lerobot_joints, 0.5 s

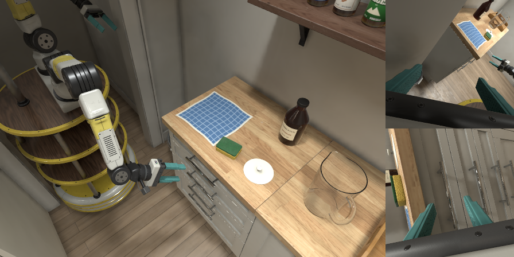R joints 90 53 -7 93 93 62 109, 248 -774 82, 82 -29 -50, -52 0 -85, 58. L joints 13 -6 -1 145 62 55 77, 400 35 363, 26 -78 -57, -76 -53 38, 110. Camera -47 -1268 1018, 40 53 -75, 78 -63 -2
{"right_j1.pos": 90.0, "right_j2.pos": 53.5, "right_j3.pos": -6.9, "right_j4.pos": 93.1, "right_j5.pos": 93.5, "right_j6.pos": 61.8, "right_j7.pos": 108.7, "right_grip.pos": 52, "left_j1.pos": 13.1, "left_j2.pos": -5.6, "left_j3.pos": -0.5, "left_j4.pos": 144.5, "left_j5.pos": 62.2, "left_j6.pos": 54.6, "left_j7.pos": 76.7, "left_grip.pos": 100}

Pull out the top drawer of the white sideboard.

{"right_j1.pos": 86.9, "right_j2.pos": 56.5, "right_j3.pos": -5.0, "right_j4.pos": 90.2, "right_j5.pos": 97.1, "right_j6.pos": 58.0, "right_j7.pos": 108.0, "right_grip.pos": 31, "left_j1.pos": 13.0, "left_j2.pos": -5.6, "left_j3.pos": -0.5, "left_j4.pos": 144.5, "left_j5.pos": 62.2, "left_j6.pos": 54.6, "left_j7.pos": 76.7, "left_grip.pos": 100}
